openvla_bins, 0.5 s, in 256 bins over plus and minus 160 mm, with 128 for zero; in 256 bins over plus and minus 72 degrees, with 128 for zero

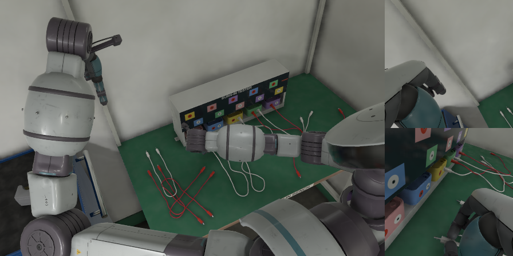R 82 102 1488, -12 49 86, 88 -35 32, 0, tips 25 46 133, 27 70 135, 9 56 78. L -281 -126 952, 8 68 73, 43 63 -64, 84, tips 22 14 152, 22 -126 154, 8 -55 93. Base. Camera 1190, -8 -68 -73

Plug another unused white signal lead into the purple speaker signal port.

203 81 140 124 123 136 0 128 128 127 128 128 128 128 128 128 128 128 128 128 128 128 179 128 128 128 128 128 128 128 128 128 128 128 128
